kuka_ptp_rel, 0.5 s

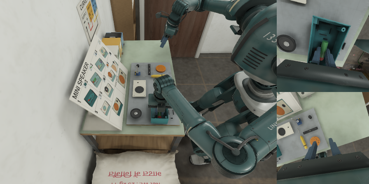R joints 59 66 -53 127 -111 96 62, 417 -279 983, 30 -4 -95, -13 -99 0, 40. L joints 74 35 -88 100 -104 85 -26, 447 128 865, -1 0 -100, -100 2 1, 17. Torso joints 400. Base. Camera 517 496 1489, 5 -62 -78, -100 -4 -3

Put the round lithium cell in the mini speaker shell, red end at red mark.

L: PTP_REL {A1 -0.78, A2 -0.27, A3 -0.50, A4 -0.57, A5 -0.86, A6 -0.86, A7 -0.08}
L: GRIP(32.0)
